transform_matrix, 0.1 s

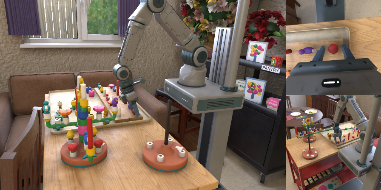R 410 52 43, -34 -2 -94, -5 100 0, 56. Base. Camera 741 1062 493, -33 -89 -32, -94 33 4
matrix: -0.939 -0.053 -0.340 0.410 -0.048 0.999 -0.021 0.052 0.340 -0.003 -0.940 0.043; gripper: 0.056
base: 0.000 0.000 0.000

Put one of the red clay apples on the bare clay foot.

matrix: -0.939 -0.053 -0.339 0.410 -0.048 0.999 -0.021 0.052 0.340 -0.003 -0.940 0.043; gripper: 0.016
